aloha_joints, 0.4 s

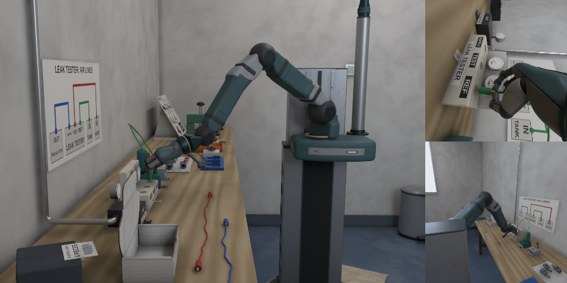R joints 61 47 100 -37 -53, 391 -626 91, -11 -79 -61, 91 -32 25, 0, tips 15 37 106, 22 52 108, 7 45 63. Torso joints 585. Base. Camera 1827 -282 414, -98 -8 -15, -8 100 0
[1.058, 0.813, 1.743, -0.642, -0.932, 0.00, 0.015, 0.037, 0.106, 0.022, 0.052, 0.108, 0.007, 0.045, 0.063, 0.585, 0.000, 0.000, 0.000]

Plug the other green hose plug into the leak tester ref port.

[1.057, 0.820, 1.737, -0.628, -0.916, 0.00, 0.018, 0.045, 0.102, 0.021, 0.044, 0.103, 0.007, 0.045, 0.063, 0.585, 0.000, 0.000, 0.000]
